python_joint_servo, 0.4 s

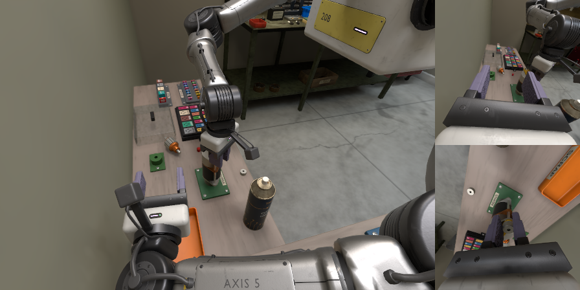R joints 67 3 -97 89 67 -82 -40, 421 94 169, 0 0 -100, 78 62 0, 21. L joints 56 41 -76 60 -14 78 -110, 571 209 268, -12 -99 0, -99 12 0, 62. Torso joints 522. Base. Camera 542 468 591, -21 -69 -69, -96 27 3
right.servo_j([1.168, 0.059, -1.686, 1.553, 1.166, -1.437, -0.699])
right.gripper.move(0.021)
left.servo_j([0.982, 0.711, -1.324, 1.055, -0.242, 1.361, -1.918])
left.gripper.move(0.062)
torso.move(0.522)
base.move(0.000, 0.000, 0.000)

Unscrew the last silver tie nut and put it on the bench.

right.servo_j([1.206, 0.064, -1.734, 1.578, 1.198, -1.400, -1.107])
right.gripper.move(0.036)
